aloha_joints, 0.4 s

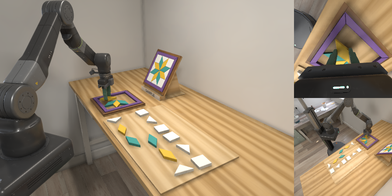R joints -10 61 68 0 51 92, 663 43 48, 0 0 -100, 99 14 0, 37. Torso joints 502. Base. Camera -387 -709 584, 83 39 -40, 41 -91 -4
[-0.178, 1.056, 1.192, 0.002, 0.891, 1.606, 0.34, 0.502, 0.000, 0.000, 0.000]

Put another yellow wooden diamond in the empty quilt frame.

[-0.178, 1.065, 1.192, 0.002, 0.882, 1.606, 0.00, 0.502, 0.000, 0.000, 0.000]
